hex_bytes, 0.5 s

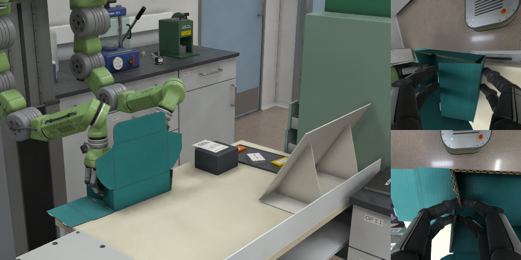R -288 743 1557, 2 100 -2, 68 0 73, 0, tips 19 2 141, 18 16 143, -18 3 141, -18 -11 141. L -174 695 1713, -41 82 -39, 60 57 57, 87, tips 19 58 147, 18 -45 146, -18 -45 146, -18 58 147. Base. Camera 1607, 0 33 94, 100 0 0

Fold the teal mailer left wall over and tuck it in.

8038058067EE84D800FFF8008008008008008008008008008008008008068688697DF8017FC7A380077680880088982B80089282A800739806800800800
